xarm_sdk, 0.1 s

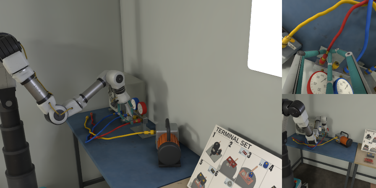R 610 -272 114, 28 2 -96, 15 99 6, 8, tips 0 -17 197, 9 -1 201, 5 1 197. Base. Camera -147 -1714 815, 48 82 -31, 86 -51 -4
arm.set_servo_cartesian([609.8, -271.5, 113.6, 176.2, 15.8, 170.2])
arm.set_gripper_position(39)
arm.move_thumb(0.0, -17.3, 197.4)
arm.move_index(9.0, -0.7, 201.2)
arm.move_middle(4.6, 1.4, 196.7)
base.move(0.0, 0.0, 0.0)

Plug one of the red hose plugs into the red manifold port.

arm.set_servo_cartesian([612.8, -270.7, 113.1, 176.0, 16.0, 170.7])
arm.set_gripper_position(270)
arm.move_thumb(0.0, 13.7, 185.5)
arm.move_index(-38.8, -22.7, 171.2)
arm.move_middle(38.0, -22.0, 173.5)
base.move(0.1, 0.0, 0.0)
